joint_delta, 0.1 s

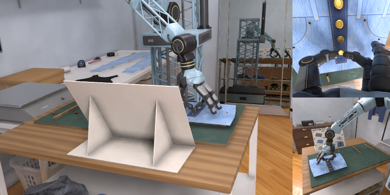R joints 7 66 52 99 -64 43 -12, 669 363 52, 2 14 -99, 9 99 14, 11, tips 0 -19 158, 30 97 176, 0 15 160, -30 95 176. Torso joints 580. Base. Camera 1952 777 520, -86 -43 -29, -43 90 -7

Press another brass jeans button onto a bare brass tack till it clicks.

R499502498499499499500489t500507496i500500500m500490495r500500500 B500500500
